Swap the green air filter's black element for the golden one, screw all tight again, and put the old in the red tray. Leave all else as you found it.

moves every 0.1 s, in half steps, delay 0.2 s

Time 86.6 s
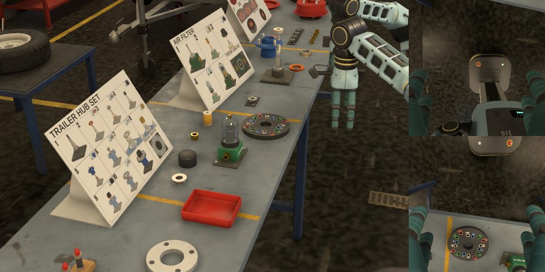C530 R594670637500600500483500401112t519434631i519566631m481566631r481434631e656644671 L581666567500600500517500598112t519566631i519434631m481434631r481566631e628644516

R503500499 L503500499
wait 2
Re501494503 Le499494497
hold
Re501484507 Le498484492
Re501482510 Le499482490
Re502476513 Le498476487
Re502474513 Le499474486
Re502472513 Le499472486
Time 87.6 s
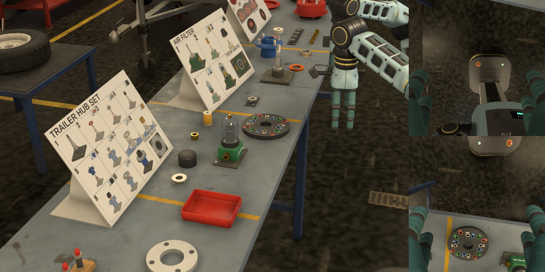C530 R594670637500600500483500401112t519434631i519566631m481566631r481434631e657642672 L581666568500600500517500598112t519566631i519434631m481434631r481566631e628642515

R502500501e504470514 Le499470486
Re504466514 Le497466485
Re503464515 Le498464483
R503500499e501460514 L503500499e496460482
Re500458516 Le496458482
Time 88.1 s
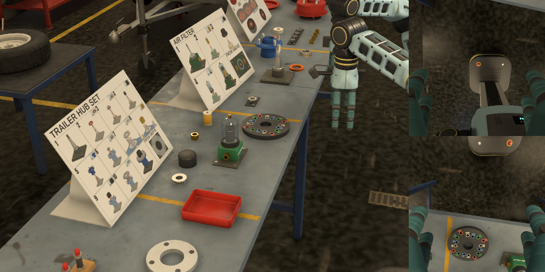C530 R594670637500600500483500401112t519434631i519566631m481566631r481434631e657636674 L581666567500600500517500599112t519566631i519434631m481434631r481566631e628636512

Re500456516 Le495456484
Re498454515 Le494454485
Re498454515 Le494454485
Re497454514 L502500501e493454487
Re495454513 Le493454487
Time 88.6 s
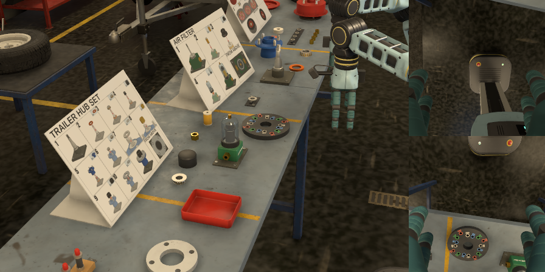C530 R594670637500600500483500401112t519434631i519566631m481566631r481434631e658628678 L582666567500600500517500599112t519566631i519434631m481434631r481566631e627628508

Re495454513 Le491454488
Re494452510 Le491454488
Re494452510 Le491454491
Re492454510 Le491454491
Re492454510 Le490454492
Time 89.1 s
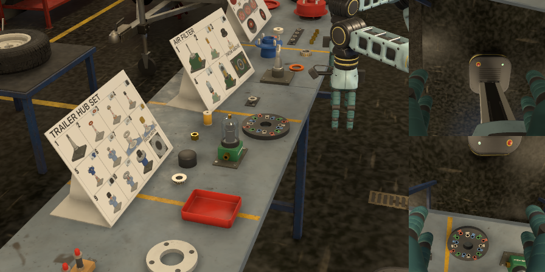C530 R594670637500600500483500401112t519434631i519566631m481566631r481434631e657618680 L581667568500600500517500599112t519566631i519434631m481434631r481566631e626618506

Re491454509 Le490454494
Re490454506 Le490452494
Re490452506 Le489452496
Re488452505 Le488452498
Re486452504 Le488452498
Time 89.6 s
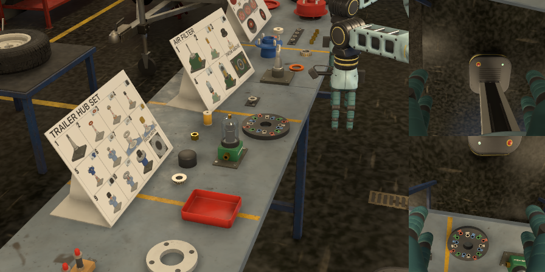C530 R594670637500600500483500401112t519434631i519566631m481566631r481434631e656609682 L581667568500600500517500599112t519566631i519434631m481434631r481566631e624608504

Re486452504 Le487452499
Re485452503 Le487452499
Re483452502 Le486452501
Re484452500 L503498499e485452503
R503498499e482452499 Le486452504
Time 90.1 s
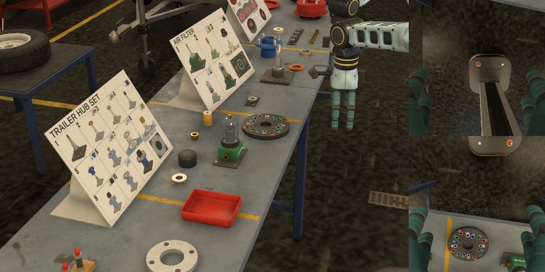C530 R594670637500600500483500401112t519434631i519566631m481566631r481434631e653599683 L581667568500600500517500599112t519566631i519434631m481434631r481566631e622599504

Re483456497 Le486456504
Re485462498 Le488462505
Re487470499 Le488468505
Re488474500 L503496499e491474504
Re489478499 Le491478504
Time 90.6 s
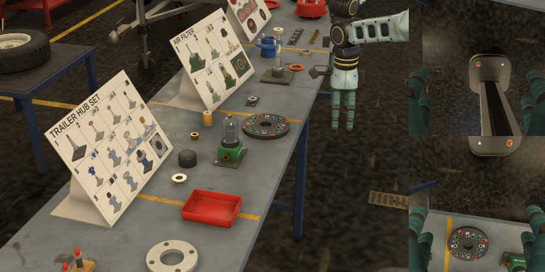C530 R594670637500600500483500401112t519434631i519566631m481566631r481434631e650590683 L581667568500600500517500599112t519566631i519434631m481434631r481566631e619589505

Re489480499 Le491480504
R502496501
Re494488499 Le494488503
hold
hold
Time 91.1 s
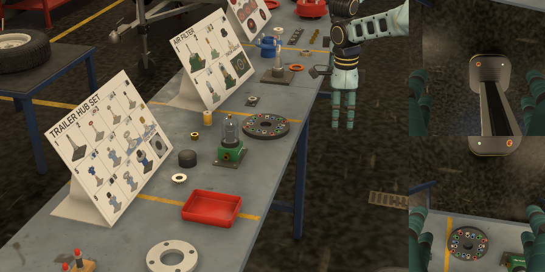C530 R594670637500600500483500401112t519434631i519566631m481566631r481434631e648585683 L582666568500600500517500599112t519566631i519434631m481434631r481566631e617585505

hold
hold
R501498519500508500500t500509500i500491500m500491500r500509500e501510519 L497500517500526500500t500490500i500510500m500510500r500490500e470520500
R499500543500516500500t500512500i500488500m500488500r500512500e508524539 L489502535500552500500t500488500i500512500m500512500r500488500e446542502
R495500575500528500500t500511500i500489500m500489500r500511500e518546567 L481506558500584500500t500489500i500511500m500511500r500489500e431550521
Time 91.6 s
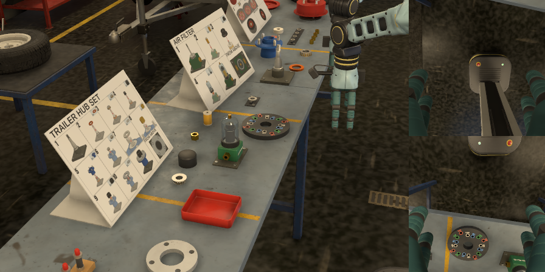C530 R594670638500600500483500402112t519434631i519565631m481565631r481435631e648584682 L581666568500600500518500598112t519566631i519434631m481434631r481566631e617584506

R490502600500536500500t500511499i500490499m500490499r500510499e527566584 L474508575502604501500t500489500i500511500m500511500r500489500e434546541
R488502615500542500500t500511500i500489500m500489500r500511500e532582591 L473508586502618501500t500489500i500511500m500511500r500489500e440540558
R490502625502544501500t500511500i500489500m500489500r500511500e536590587 L475508589502622501500t500489500i500511500m500511500r500489500e445538566
R492504626502546501500t500512500i500488500m500488500r500512500e537594578 L475508589502624501500t500489500i500511500m500511500r500489500e449540570
R491504628503546499500t500512500i500489500m500489500r500511500e535594565 L475508587503626499500t500496500i500509500m500509500r500491500e455542573
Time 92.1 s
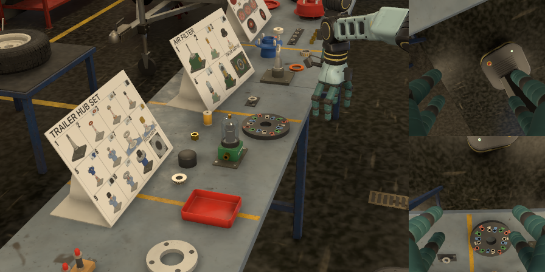C530 R592670654500600499462499407078t519454631i519548631m481548631r481452631e652593695 L577668580500600499573500568078t519546631i519452632m481452631r481548631e606592511

R489504627503548499500t500510500i500489500m500489500r500511500e533590553 L473508586503626499500t500496500i500504500m500504500r500496500e460544576
R489502627503548499500t500505500i500496500m500496500r500505500e528582541 L473508586502626501500t500499500i500500499m500500499r500500499e466546577
R490502625504546500500t500503500i500495500m500495500r500505500e524574532 L473510586502626501500t500493499i500509499m500509499r500491499e471546580
R492502617503544499500t500503499i500496499m500496499r500504499e521562523 L474510584502622501500t500500499i500501500m500501500r500499500
R495502600503538499500t500509499i500487498m500487498r500513498 L478508572502608501500t500493499i500512499m500512499r500488499
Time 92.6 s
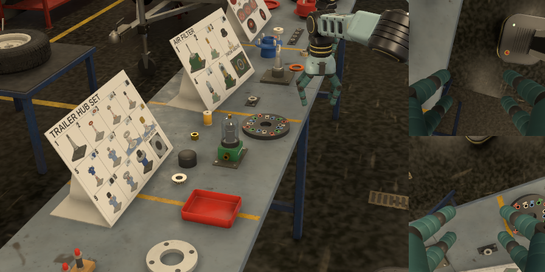C530 R589671680500600499435499424051t519468631i519535631m481535631r481465631e659612709 L571670598501600499599499487061t519538631i519461631m481461631r481539631e596600526

R497500576503530499500t500503499i500496499m500496499r500504499 L484506557502586501500t500502500i500498500m500498500r500502500
R498498545t500497500i500501500m500501500r500499500 L489502535503556502500
R500496521503510502500t500495501
hold
hold
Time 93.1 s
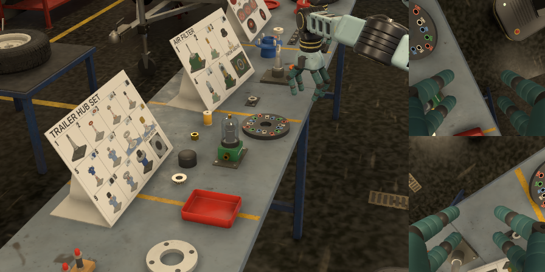C530 R587671697500600499420500440042t519471630i519529630m481529630r481471630e662621712 L567671612501600500572499430055t519536631i519465631m481465631r481535631e593608539

R501498498
hold
hold
R502498497
R503496495 L503498495
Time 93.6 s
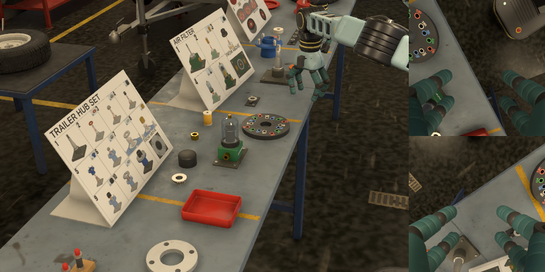C530 R587671698500600500419500441046t519469631i519531631m481531631r481469631e663621712 L566671612500600500570500429058t519537631i519463631m481463631r481537631e593608540

hold
hold
R502498497
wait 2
B502500500
B509500501
B519501502
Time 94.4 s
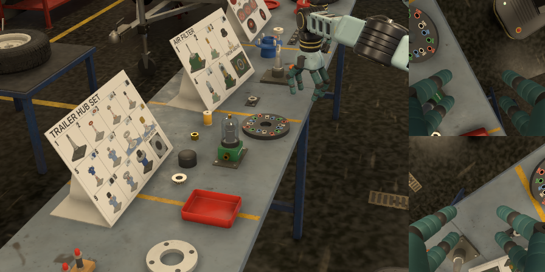C530 R587671698500600500419500441046t519469631i519531631m481531631r481469631e663621712 L566671612500600500570500429058t519537631i519463631m481463631r481537631e593608539

L497502498 B529502503
B537502504
B544502505
B548502506
B551503506
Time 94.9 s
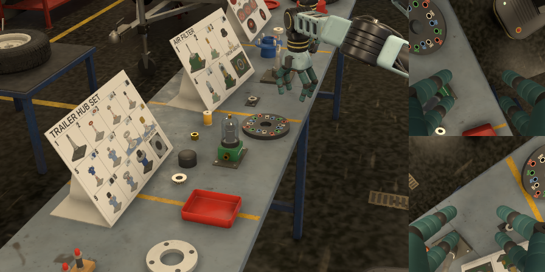C530 R575671698499600500420500440046t519469631i519531631m481531631r481469631e650621713 L555671612500600500571500429058t519537631i519463631m481463631r481537631e582608540

B551503506
B549503505
B545502505
B540502505
B532501504
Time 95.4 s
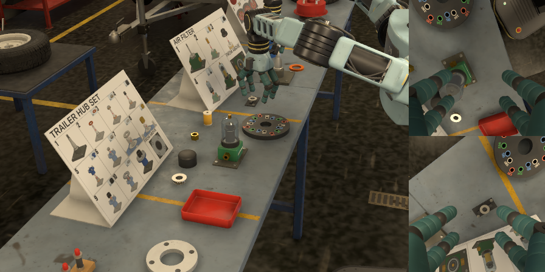C530 R546671699500600500421500439046t519469631i519531631m481531631r481469631e621621716 L528671612500600500572500431058t519537631i519463631m481463631r481537631e556608541

B523501502
B512501501
hold
hold
hold
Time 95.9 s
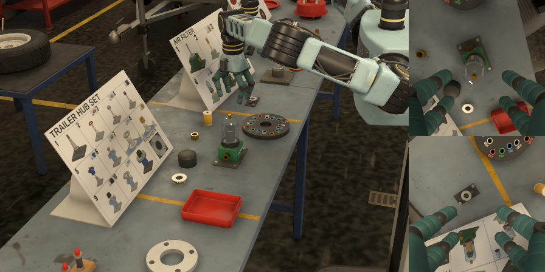C530 R529671699500600500422500438046t519469631i519531631m481531631r481469631e605621717 L512671613501600500573500432058t519537631i519463631m481463631r481537631e542608541

hold
hold
hold
hold
hold
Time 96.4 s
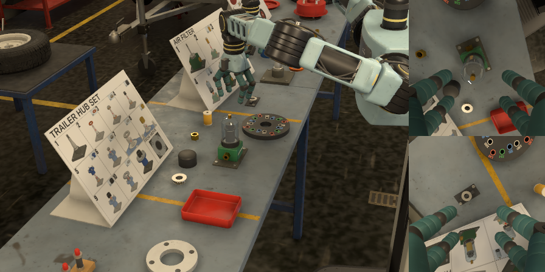C530 R530671699500600500422500438046t519469631i519531631m481531631r481469631e604621717 L513671612500600500573500432058t519537631i519463631m481463631r481537631e542608541

hold
hold
hold
L496518495500508500500
L492536493500518500500
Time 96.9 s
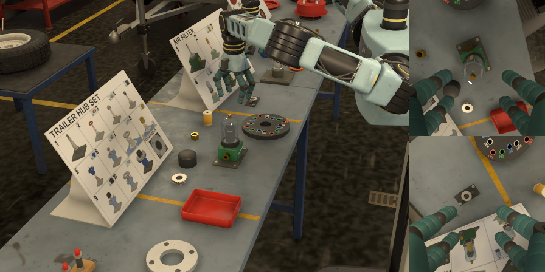C530 R530671699500600500422500438046t519469631i519531631m481531631r481469631e604621717 L513671612500600500573500432058t519537631i519463631m481463631r481537631e542608541

L487560490500530500500
L483574490500538500500
L484576491499534502500
L490572494499524502500
L496566495
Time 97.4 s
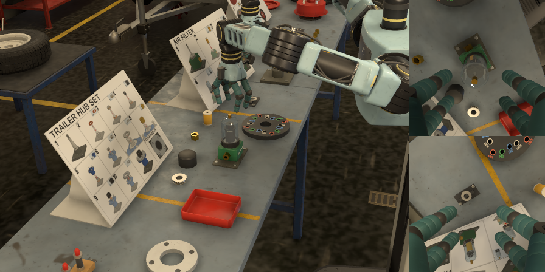C530 R530671699500600500422500438046t519469631i519531631m481531631r481469631e604621717 L510679611501600500563500422058t519537631i519463631m481463631r481537631e540612541

L500560496
L502552497502502501500
L502544497t500494500i500506500m500506500r500494500
L502528497t500488500i500512500m500512500r500488500
L502516497t500488500i500512500m500512500r500488500
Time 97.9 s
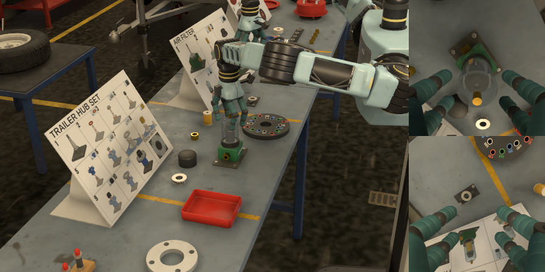C530 R530671699500600500422500438046t519469631i519531631m481531631r481469631e605621717 L509693611500600500554500416058t519537631i519463631m481463631r481537631e538619542

Lt500496500i500504500m500504500r500496500
Lt500494499i500510498m500510498r500490498
Lt500485495i500524492m500524492r500477492
L501500498t500478492i500533486m500533486r500468487
Lt500484494i500525490m500526490r500476491
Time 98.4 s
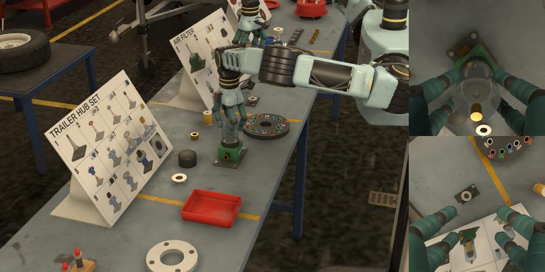C530 R530671699500600500422500438046t519469631i519531631m481531631r481469631e605621717 L509697611500600500554500416036t519526631i519474631m481474631r481526631e538621542

Lt500482494i500528489m500529489r500473489
L501498498500484500500t499479492i500533485m500533485r500468485
L501498498500458500500t499477492i500535484m500535484r500466484e503492506
L502498497500424500500t499478491i500534484
L502498497500392500500
L502498497500372500500
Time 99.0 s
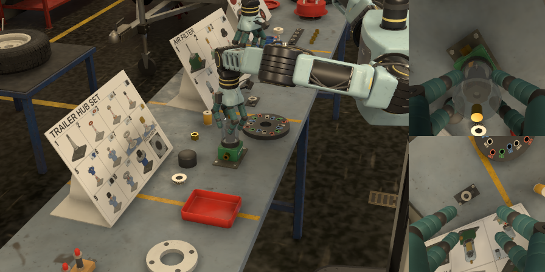C530 R530671699500600500422500438046t519469631i519531631m481531631r481469631e604621717 L509697611500600500564500423032t519524630i519476630m481476630r481524630e538621543

L501498498500360500500e507480516
L501498498500358500500t499480493i500531486m500531486r500470486
L501498498502356501500t499478492i500534484m500534484r500466484
L501498498502356501500
L502498497500356500500
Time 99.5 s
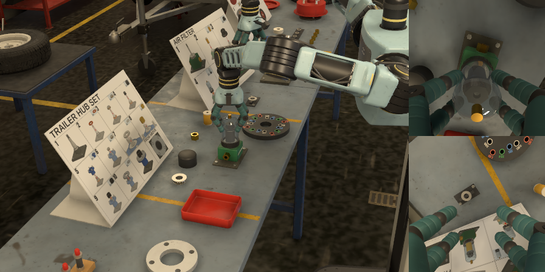C530 R530671699500600500422500438046t519469631i519531631m481531631r481469631e604621717 L509697611500600500600500503032t519524630i519476630m481476630r481524630e539617544

L501498498500356500500e511478518
L501498498500356500500
L501498498499358502500
L501498498499358502500
L501498498500358500500
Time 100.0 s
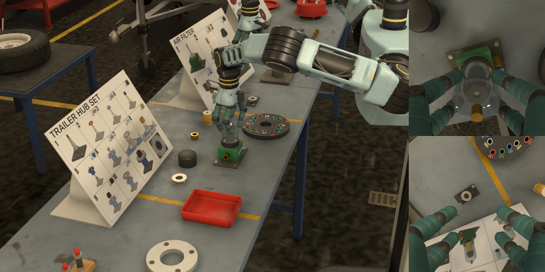C530 R530671699500600500422500438046t519469631i519531631m481531631r481469631e604621717 L509697611500600500551500586032t519524630i519476630m481476630r481524630e541613547

L501498498502356501500e506490510
L502498497502356501500e501498503
L502498497499356502500
L502498497500356500500e498504503
L501498498500356500500e499504502
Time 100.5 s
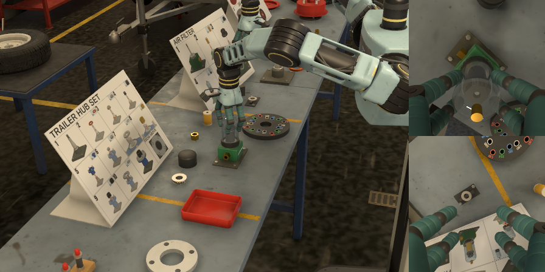C530 R530671699500600500422500438046t519469631i519531631m481531631r481469631e604621717 L509696611500600500454500589032t519524630i519476630m481476630r481524630e542610549

L502498497500358500500e495510497
L502498497500358500500
L502498497500358500500e497506501
L502498497500356500500
L502498497500356500500i501534484m501535483r501466484e497506501
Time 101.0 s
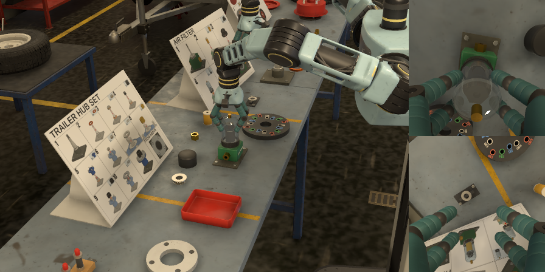C530 R530671699500600500422500438046t519469631i519531631m481531631r481469631e604621717 L509696611500600500400500509032t519524630i519476630m481476630r481524630e542610549

L502498497500356500500
L502498497500356500500e497506501
L502498497500356500500
L502498497500368500500
L502498497500388500500
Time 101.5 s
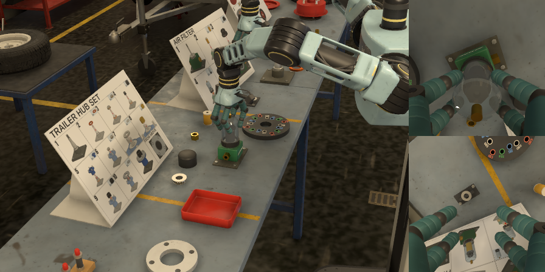C530 R530671699500600500422500438046t519469631i519531631m481531631r481469631e604621717 L509696611500600500440500420032t519524630i519476630m481476630r481524630e542609549

L502498497500418500500t499489497i501518494m501519494r501482494
L502498497500450500500t500501500i500500499m500501500r500501500
L502498497500478500500t500502500i500498500m500498500r500502500
L501498498500498500500t500504500i500497500m500496500r500504500
L501498498500522500500t500504500i500497500m500496500r500504500
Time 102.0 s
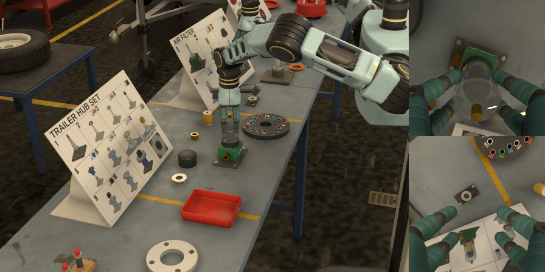C530 R530671699500600500422500438046t519469631i519531631m481531631r481469631e604621717 L509696611500600500500500400035t520525630i519474630m481474631r481525630e544607551

L501500498500548500500i500497500
L501500498500580500500t500501500
L504500497500608500500t500501500i500498500r500502500
L504498497500626500500t499502500m500498500
L502498497500636500500t499502501i500498501r500502501
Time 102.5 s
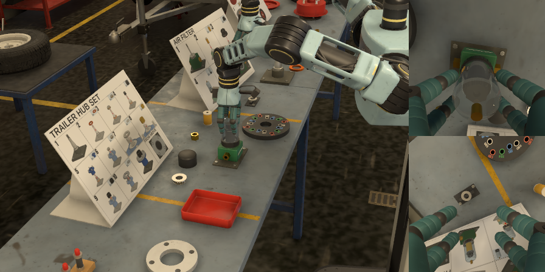C530 R530671699500600500422500438046t519469631i519531631m481531631r481469631e604621717 L509696611500600500472500404043t520529630i519470630m481470631r481529630e543609550

L502498497500638500500
L501500498500640500500t500501501
L501500498500640500500r500501500
L503500499500642500500
L502498497500642500500
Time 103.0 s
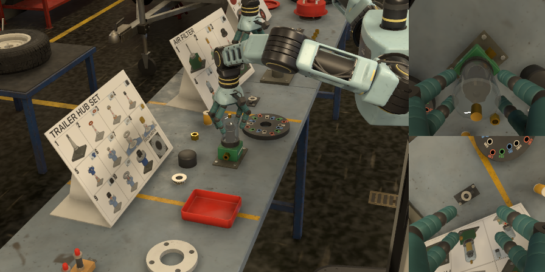C530 R530671699500600500422500438046t519469631i519531631m481531631r481469631e604621717 L509696611500600500406500467047t519532631i519468631m481468631r481532631e541613546

L502498497500642500500
L502498497502640501500
L504500497502640501500e494516494
L502500497500640500500
L501500498500642500500
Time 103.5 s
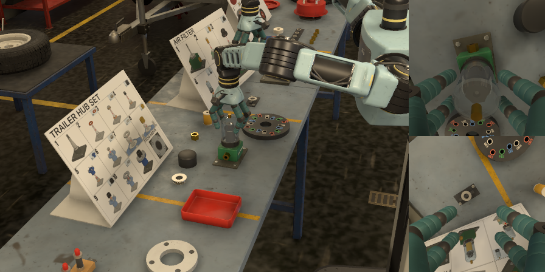C530 R530671699500600500422500438046t519469631i519531631m481531631r481469631e605621717 L509696611500600500421500561048t519532631i519468631m481468631r481532631e539618544

L501500498500642500500
L501498498500642500500
L504500497500640500500
L502498497500640500500
L502500497500640500500
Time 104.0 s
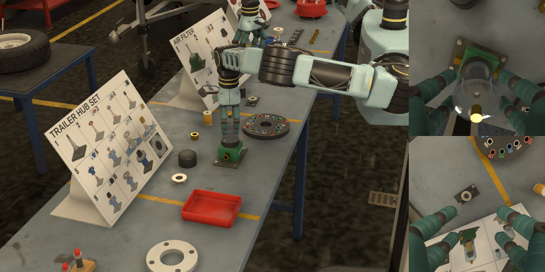C530 R530671699500600500422500438046t519469631i519531631m481531631r481469631e605621717 L509696611500600499509501600048t519532631i519468631m481468631r481532631e538621543

L502498497501642498500e498512495
L502500497501632498500
L503498499501616498500
L503498499502588501500t500495500i500505500m500510500r500490500
L501498498502558501500
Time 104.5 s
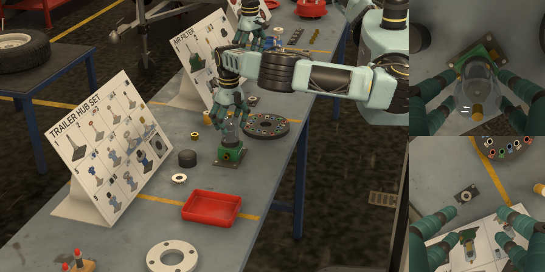C530 R530671699500600500422500438046t519469631i519531631m481531631r481469631e605621717 L509696611500600499587500549048t519532631i519468631m481468631r481532631e537624541

Lt500495500i500505500m500505500r500495500
L502500497500512500500t500495500i500506500m500499500r500500499
Lt500499500i500506500
Lt500492498i500513496m500515496r500484496
Lt500485495i500523492m500526491r500474492
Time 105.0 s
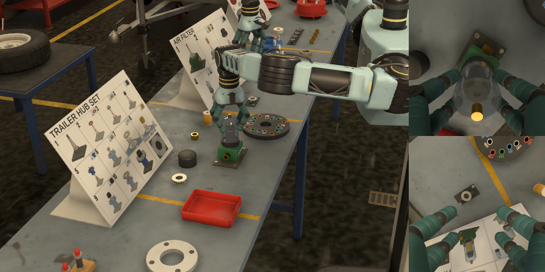C530 R530671699500600500422500438046t519469631i519531631m481531631r481469631e605621717 L509696611500600500598500518037t519527631i519473632m481474631r481527631e537625541

Lt500480493i500529488m500531488r500469488
L503498499500496500500t499478491i500533484m500534484r500465484
L503498499500472500500t499484494i500526489m500527489r500472489
L503498499500444500500t499484495i500526490
L501498498502408501500
L501498498502382501500t499483495i500528489m500529488r500471488e502486508
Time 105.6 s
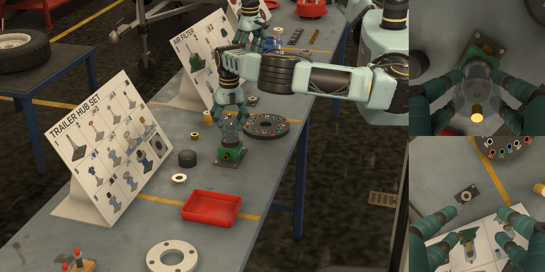C530 R530671699500600500422500438046t519469631i519531631m481531631r481469631e604621717 L509696611500600500598500522032t519524630i519476631m481476631r481524631e537625541

L501498498502364501500t499480493i500531486m500532485r500467485
L501498498500358500500t500478492i500534484m500535483r500464483
L501498498500356500500t500477491i500536482m500537481r500463481
L501498498500356500500
L501498498501356503500
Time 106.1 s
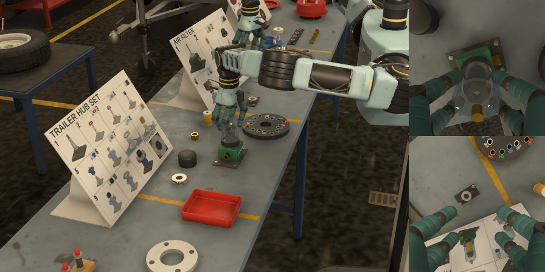C530 R530671699500600500422500438046t519469631i519531631m481531631r481469631e605621717 L509696611500600500553500585032t519524630i519476631m481477631r481524631e537623542

L501498498499356502500
L501498498499356502500e507480513
L501498498500354500500
L501496498502354501500
L502496497502354501500
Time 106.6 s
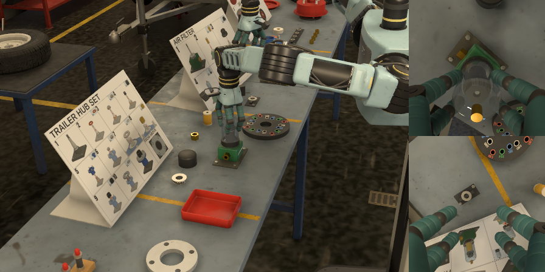C530 R530671699500600500422500438046t519469631i519531631m481531631r481469631e604621717 L509696611500600499457501590032t520524630i519476631m481477631r481524630e538620543

L502496497499356502500
L502496497499356502500
L502498497500356500500
L502496497500356500500e510478519
L502498497500356500500r500464482
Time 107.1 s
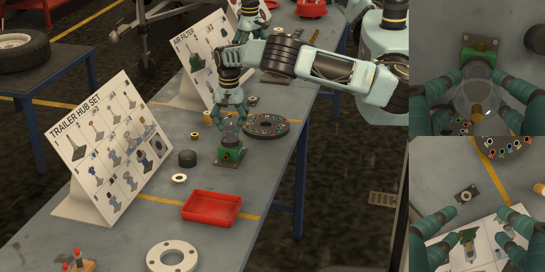C530 R530671699500600500422500438046t519469631i519531631m481531631r481469631e604621717 L509696611500600500400500510032t520524630i519476631m481477631r481524630e539616545

L502496497500356500500
L502496497499356502500
L502496497500358500500
L502496497500376500500
L502498497500400500500t499483494i500528488m500529487r500471488
